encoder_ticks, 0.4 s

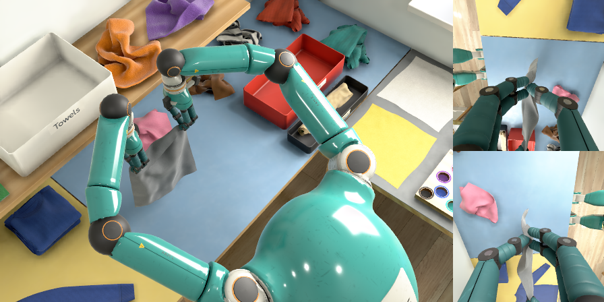R joints 140 46 -78 71 -67 106 59, 544 -61 305, -4 0 -100, -100 0 4, 0, tips 0 -7 144, 12 7 146, -12 7 145. L joints 139 56 -79 77 -67 105 55, 546 126 305, -3 0 -100, 100 0 -3, 0, tips 0 6 144, 12 -7 145, -12 -6 145. Torso joints 359. Base. Camera -251 590 1614, 40 -41 -82, -75 -65 -4
3636,2574,1161,2853,1290,3249,2715,0,0,-7,144,12,7,146,-12,7,145,3627,2683,1146,2922,1289,3247,2673,0,0,6,144,12,-7,145,-12,-6,145,359,0,0,2048

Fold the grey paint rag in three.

3636,2574,1161,2854,1290,3249,2715,0,0,0,140,12,2,143,-12,2,143,3627,2683,1146,2922,1289,3247,2673,0,0,0,141,12,-3,143,-12,-1,143,359,0,0,2048
